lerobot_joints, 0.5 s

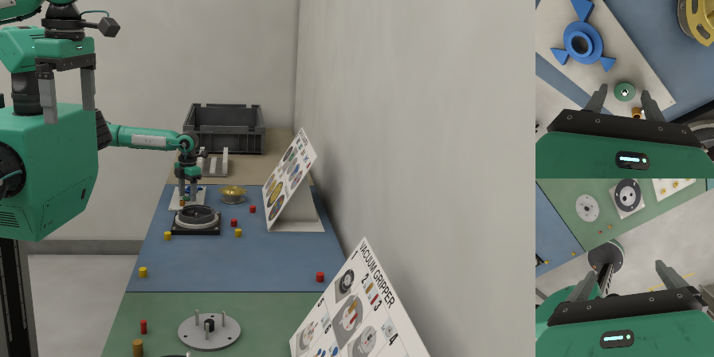R joints 4 138 26 99 -36 104 -154, 393 -368 549, 0 0 -100, 0 -100 0, 110. L joints 114 126 -119 118 -106 89 -131, 237 633 28, -1 -1 -100, 81 -58 0, 62. Torso joints 639. Base. Camera 915 -1219 743, -19 93 -31, 98 21 3
{"right_j1.pos": 4.0, "right_j2.pos": 137.8, "right_j3.pos": 26.0, "right_j4.pos": 98.5, "right_j5.pos": -36.0, "right_j6.pos": 104.1, "right_j7.pos": -154.3, "right_grip.pos": 100, "left_j1.pos": 113.9, "left_j2.pos": 126.1, "left_j3.pos": -118.5, "left_j4.pos": 117.6, "left_j5.pos": -105.7, "left_j6.pos": 89.3, "left_j7.pos": -130.6, "left_grip.pos": 57, "t1.pos": 638.8, "forward.pos": 0.0, "left.pos": 0.0, "turn_left.pos": 0.0}

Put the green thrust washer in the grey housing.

{"right_j1.pos": 4.0, "right_j2.pos": 137.7, "right_j3.pos": 26.0, "right_j4.pos": 98.5, "right_j5.pos": -36.0, "right_j6.pos": 104.1, "right_j7.pos": -154.3, "right_grip.pos": 100, "left_j1.pos": 113.5, "left_j2.pos": 125.9, "left_j3.pos": -117.3, "left_j4.pos": 117.8, "left_j5.pos": -105.0, "left_j6.pos": 90.0, "left_j7.pos": -130.5, "left_grip.pos": 0, "t1.pos": 638.8, "forward.pos": 0.0, "left.pos": 0.0, "turn_left.pos": 0.0}
